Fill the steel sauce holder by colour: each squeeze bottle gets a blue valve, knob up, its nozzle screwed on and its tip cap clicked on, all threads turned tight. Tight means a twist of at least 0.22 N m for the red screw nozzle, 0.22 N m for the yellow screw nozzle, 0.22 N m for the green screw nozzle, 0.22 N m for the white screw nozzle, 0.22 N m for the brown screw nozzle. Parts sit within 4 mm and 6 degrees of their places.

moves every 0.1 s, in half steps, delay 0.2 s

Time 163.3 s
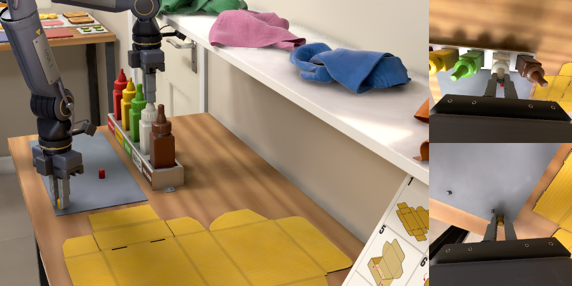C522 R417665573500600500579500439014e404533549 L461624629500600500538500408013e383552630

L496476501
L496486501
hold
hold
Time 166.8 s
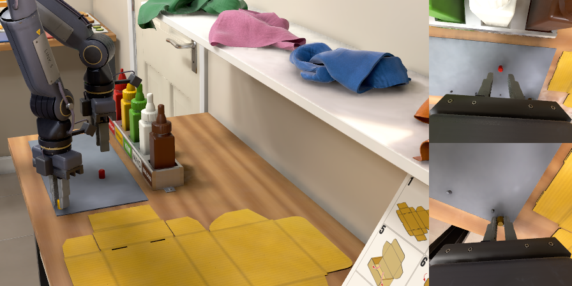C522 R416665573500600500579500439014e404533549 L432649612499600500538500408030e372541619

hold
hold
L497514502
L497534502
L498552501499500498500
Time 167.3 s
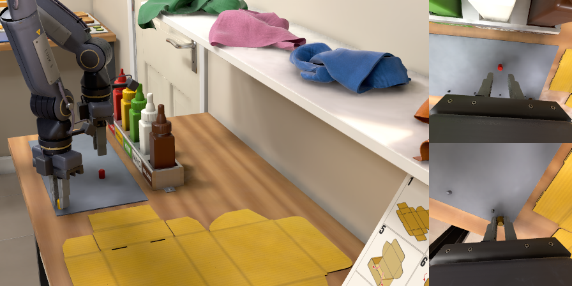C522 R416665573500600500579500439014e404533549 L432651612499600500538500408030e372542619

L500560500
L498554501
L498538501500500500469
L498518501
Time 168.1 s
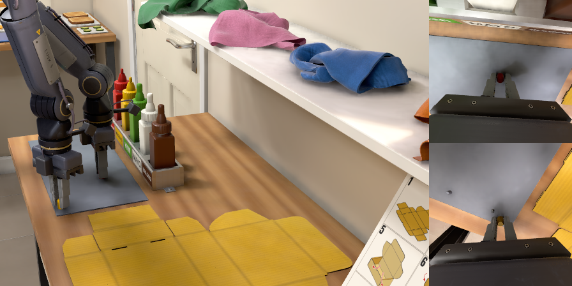C522 R416665573500600500579500439014e404533549 L432665612500600500538500408014e378549618

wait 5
R498498501
hold
hold
L498496501
L498478501
L498454504
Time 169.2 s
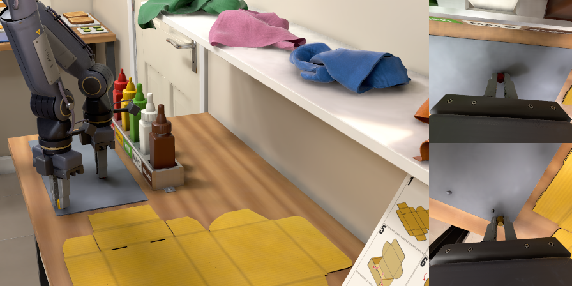C522 R416665573500600500579500439014e404533549 L432665612500600500538500408013e378549618

L496424512
L493406529
L488408564
L482422594500500500500e463454552
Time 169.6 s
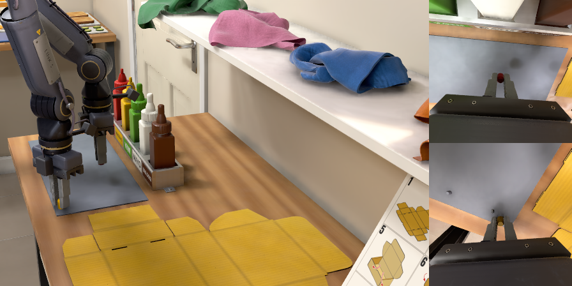C522 R416665573500600500579500439014e404533549 L431648616500600499538499408013e372541621

L483432611
L482434612
L482434616
L481434617
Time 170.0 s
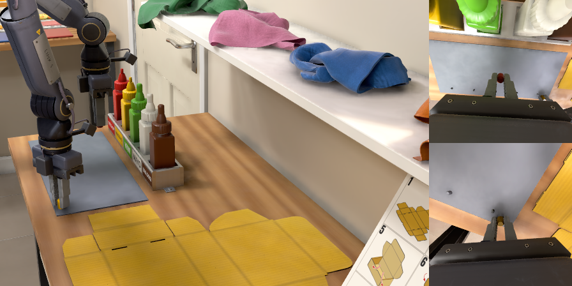C522 R416665573499600500579500439014e404533549 L428634640500600499538499408013e364532633

L483438613
L487438616
L501446618
L516456620
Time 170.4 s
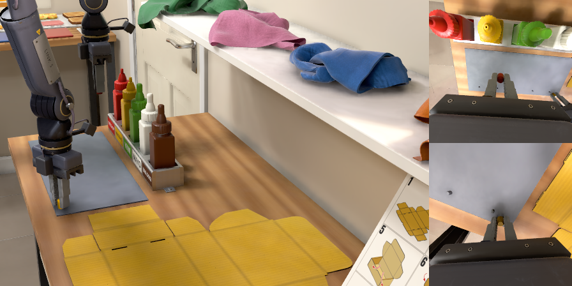C522 R416665573500600500579500439014e404533549 L426622661500600499538499408013e357527646

L533472613
L541488596
L536496570
L526498545
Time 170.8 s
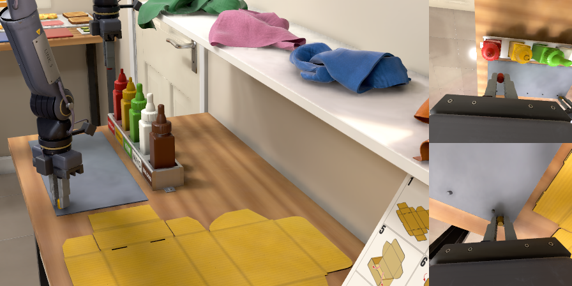C522 R416665573500600500579500439014e404533549 L433616686500600499538499408013e362533656

L513498523
hold
hold
hold
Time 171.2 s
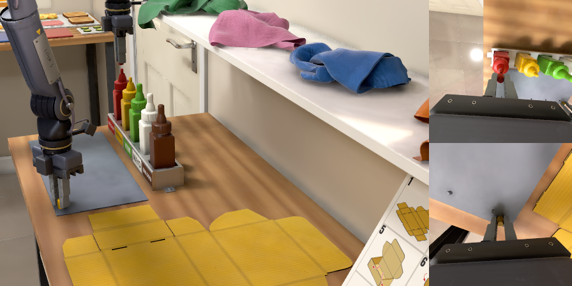C522 R416665573500600500579500439014e404533549 L435616690500600499538499408013e366536659

hold
L499512498
L501526497502500499500
L501534497
L499534498
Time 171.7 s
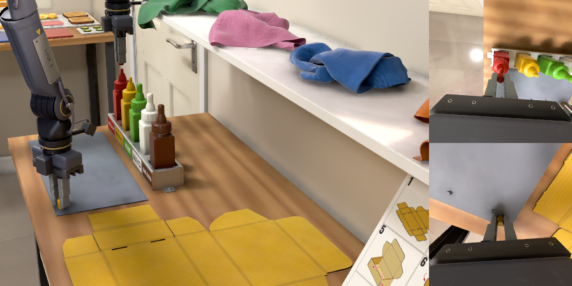C522 R416665573500600500579500439014e404533549 L435618690500600500538500408013e367537659

L497532499e517512496
L497528499
L497530499
L497526499
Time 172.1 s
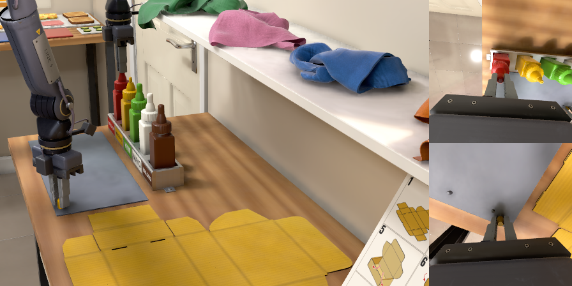C522 R416665573500600500579500439014e404533549 L436623690501600500538500408013e368538658

L497512499
L497498499
L497486499
L496474498
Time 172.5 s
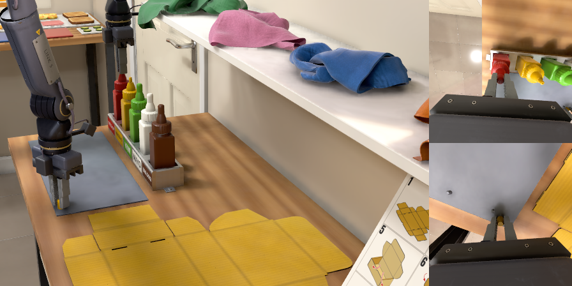C522 R416665573500600500579500439014e404533549 L436623690501600500538500408013e369538658

L496474498
hold
hold
hold
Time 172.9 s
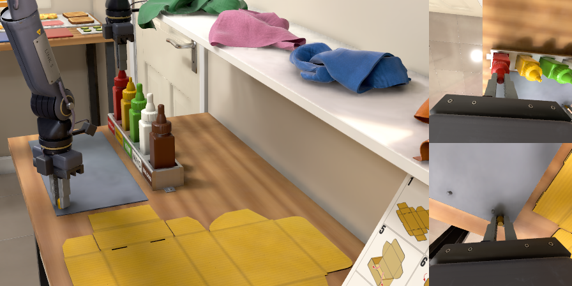C522 R416665573500600500579500439014e404533549 L436620690501600500538500408013e367537658

L498508497
R497496499 L496518498500500500514
R497480499 L497518499
R498460501
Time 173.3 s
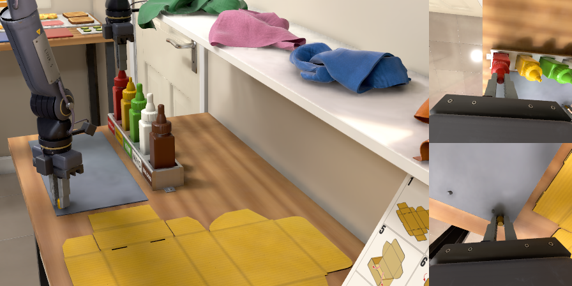C522 R416665573500600500579500439014e404533549 L436622690501600500538500408013e368538658

R500432507500502500500 L497500499
R503416522500506500500
R512418557500510500500
R518434590500514500500
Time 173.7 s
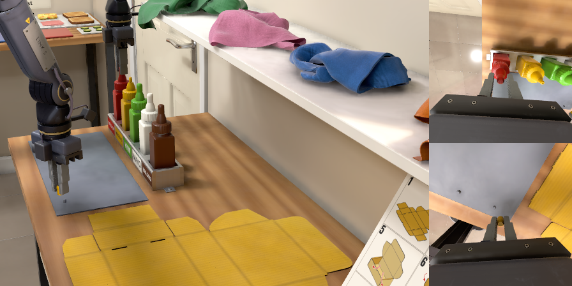C522 R417652575500600500578500437014e395527541 L436623690501600500538500408027e368538658

R521444609500516500500
R521450609500516500500 L497496499
R520450612500516500500 L498482497
R522450614500518500500 L495468496500500500532
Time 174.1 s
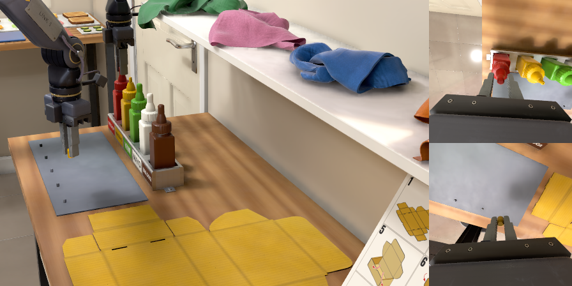C522 R421640596500600499571500429014e394526547 L436623690500600500538500408027e368538658

R520452612500518500500 L475464485
R521452609502516499500 L452470472
R522450611502516499500 L426488456
R523452608502516499500 L412506449
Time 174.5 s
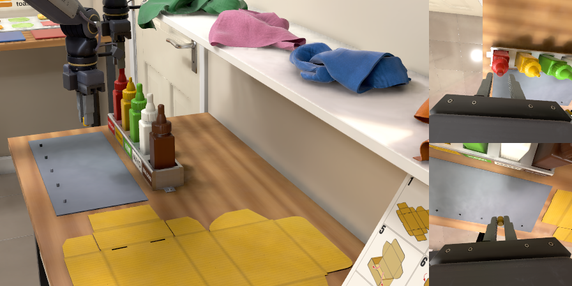C522 R426628623499600499560500420014e396529561 L429617686501600500538500408054e362533657

R525454611502518499500 L405514442
R528458609502516499500 L408512444
R537466611500516500500 L417512450
R543476609502516499500 L429510456
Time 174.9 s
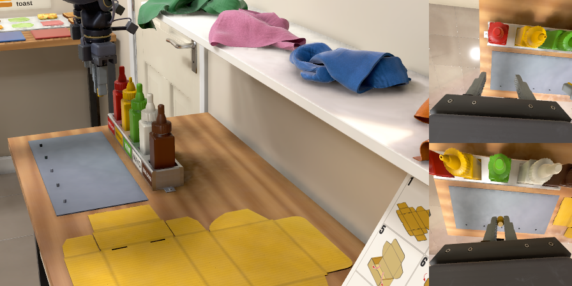C522 R431620643499600499551500414014e398536577 L412619676501600500538500408059e346523654

R545486598502516499500 L447508468
R541494578502514499500 L467504479
R536498560501510497500 L481500486
R529500543501506497500
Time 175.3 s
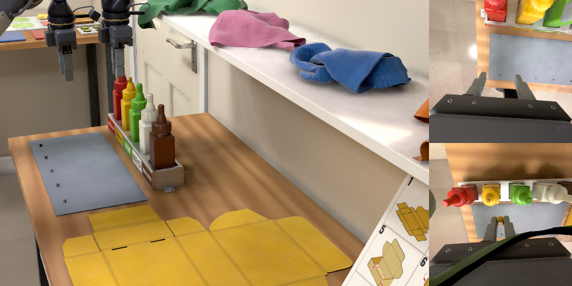C522 R441616666499600499540500408014e401553597 L400621669501600500538500408059e337519653

R516498523502504499500
L499500498
hold
R501498497
